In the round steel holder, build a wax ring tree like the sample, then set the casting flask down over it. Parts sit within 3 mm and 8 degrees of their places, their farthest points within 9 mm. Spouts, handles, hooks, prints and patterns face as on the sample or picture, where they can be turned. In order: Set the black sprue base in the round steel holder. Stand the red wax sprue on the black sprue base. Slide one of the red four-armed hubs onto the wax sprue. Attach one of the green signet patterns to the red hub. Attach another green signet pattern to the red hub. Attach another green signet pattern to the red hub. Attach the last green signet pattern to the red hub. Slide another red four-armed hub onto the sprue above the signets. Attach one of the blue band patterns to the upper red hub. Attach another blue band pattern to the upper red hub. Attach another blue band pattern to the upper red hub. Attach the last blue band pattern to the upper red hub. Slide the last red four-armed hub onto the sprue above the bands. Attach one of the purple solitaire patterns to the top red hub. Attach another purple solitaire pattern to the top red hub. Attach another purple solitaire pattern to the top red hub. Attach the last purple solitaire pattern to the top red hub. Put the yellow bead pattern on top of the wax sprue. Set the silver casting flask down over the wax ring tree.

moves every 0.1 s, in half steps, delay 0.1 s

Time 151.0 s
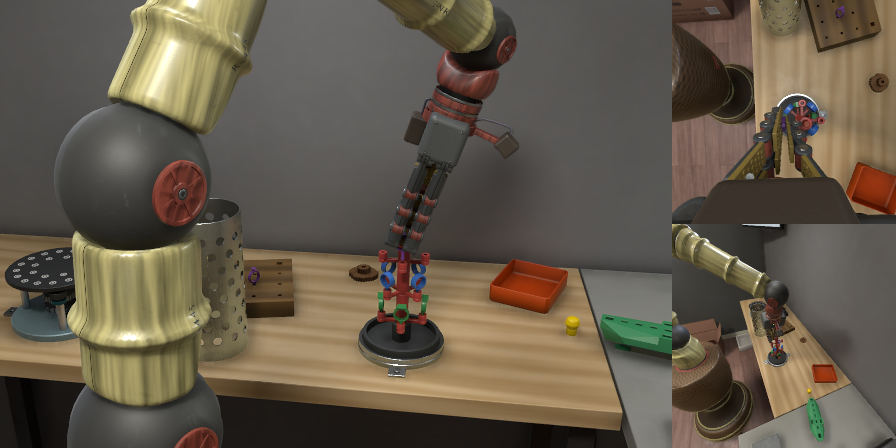C522 R523606491469595502516503599005e482503414

R498506499
R498510499
R497514497
R497514497
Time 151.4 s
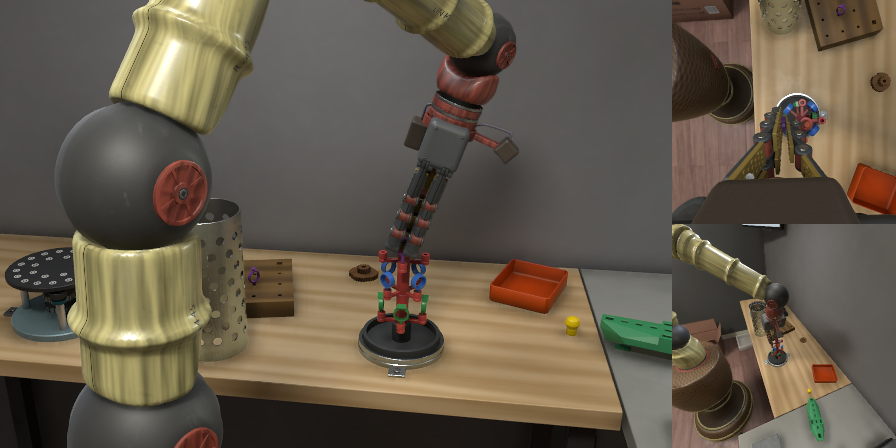C522 R523608491469595503516503599005e483503415

R499514497
hold
hold
hold
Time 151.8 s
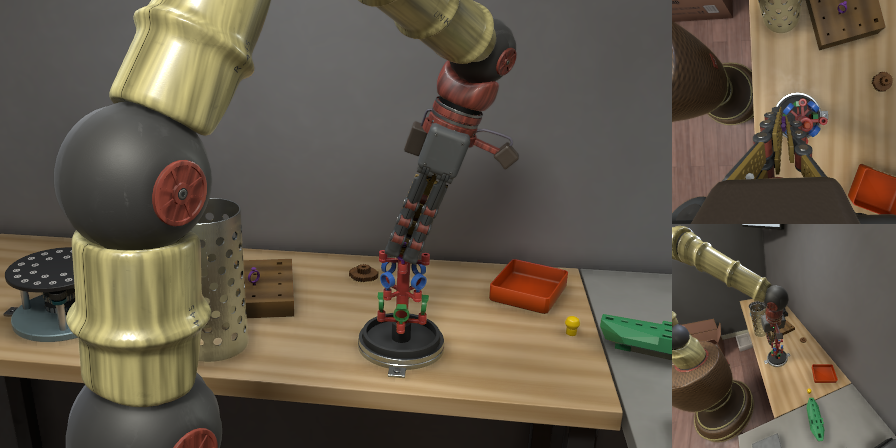C522 R523609491469595503516502599005e483503415

R497504497500500500510
R495500496500500500507
R495498496
hold
